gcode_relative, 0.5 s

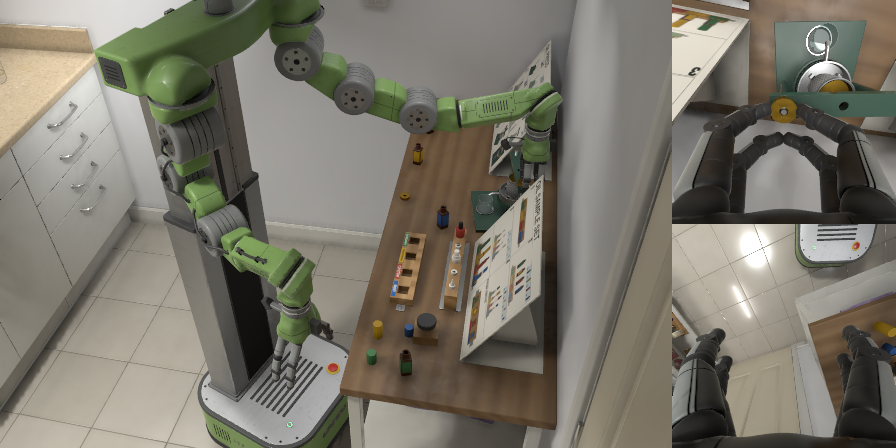R 413 -319 172, 0 0 -100, 0 100 0, 126, tips 18 -74 147, 18 74 147, -18 74 147, -18 -74 147. L 612 479 173, 0 0 -100, -45 89 0, 22, tips 18 19 146, 18 -20 146, -18 -7 142, -18 6 142. Base. Camera 1034 -1022 1350, -44 61 -66, 84 54 -6

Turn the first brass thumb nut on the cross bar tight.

T1 G91 G1 X-0.1 Y-0.4 Z-0.1
T2 G91 G1 X-3.1 Y-18.6 Z-0.8 A0.2 B-0.1 C-62.8 S7.8
